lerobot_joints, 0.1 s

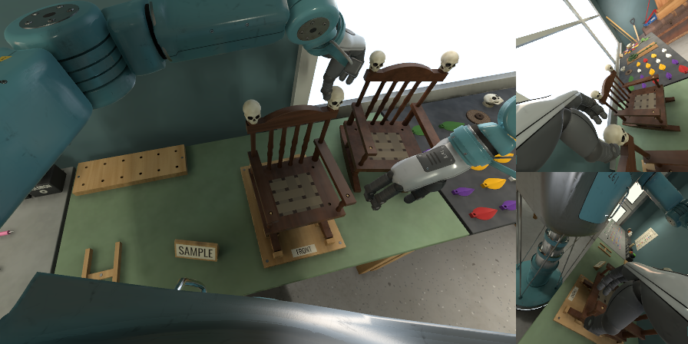R joints 38 58 -37 116 99 -84 -57, 343 -225 1043, 0 -1 -100, -20 98 -1, 53, tips 15 13 124, 24 80 126, 6 80 125. L joints 90 6 -84 79 58 -59 41, 545 -107 1143, 11 -8 -99, -77 62 -14, 49, tips 15 -14 124, 24 -77 126, 6 -77 125. Torso joints 416. Base. Camera 106 8 1459, 55 6 -84, 11 -99 0
{"right_j1.pos": 38.0, "right_j2.pos": 58.0, "right_j3.pos": -36.5, "right_j4.pos": 115.9, "right_j5.pos": 98.7, "right_j6.pos": -83.5, "right_j7.pos": -57.4, "right_grip.pos": 55, "right_thumb_x.pos": 14.6, "right_thumb_y.pos": 12.9, "right_thumb_z.pos": 124.3, "right_index_x.pos": 23.6, "right_index_y.pos": 80.3, "right_index_z.pos": 125.5, "right_middle_x.pos": 6.3, "right_middle_y.pos": 80.4, "right_middle_z.pos": 125.3, "left_j1.pos": 89.7, "left_j2.pos": 5.8, "left_j3.pos": -84.0, "left_j4.pos": 78.8, "left_j5.pos": 57.9, "left_j6.pos": -58.6, "left_j7.pos": 40.8, "left_grip.pos": 51, "left_thumb_x.pos": 15.4, "left_thumb_y.pos": -13.8, "left_thumb_z.pos": 124.2, "left_index_x.pos": 23.5, "left_index_y.pos": -77.3, "left_index_z.pos": 125.5, "left_middle_x.pos": 6.2, "left_middle_y.pos": -77.2, "left_middle_z.pos": 125.1, "t1.pos": 415.8, "forward.pos": 0.0, "left.pos": 0.0, "turn_left.pos": 0.0}

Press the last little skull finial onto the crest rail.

{"right_j1.pos": 37.9, "right_j2.pos": 58.0, "right_j3.pos": -36.5, "right_j4.pos": 115.9, "right_j5.pos": 98.7, "right_j6.pos": -83.5, "right_j7.pos": -57.4, "right_grip.pos": 55, "right_thumb_x.pos": 14.7, "right_thumb_y.pos": 12.9, "right_thumb_z.pos": 124.3, "right_index_x.pos": 23.6, "right_index_y.pos": 80.5, "right_index_z.pos": 125.5, "right_middle_x.pos": 6.3, "right_middle_y.pos": 80.5, "right_middle_z.pos": 125.3, "left_j1.pos": 89.7, "left_j2.pos": 5.8, "left_j3.pos": -83.9, "left_j4.pos": 78.8, "left_j5.pos": 57.9, "left_j6.pos": -58.6, "left_j7.pos": 40.9, "left_grip.pos": 29, "left_thumb_x.pos": 15.4, "left_thumb_y.pos": -15.8, "left_thumb_z.pos": 124.2, "left_index_x.pos": 23.5, "left_index_y.pos": -78.3, "left_index_z.pos": 125.5, "left_middle_x.pos": 6.2, "left_middle_y.pos": -78.2, "left_middle_z.pos": 125.1, "t1.pos": 415.9, "forward.pos": -0.1, "left.pos": 0.2, "turn_left.pos": 0.0}
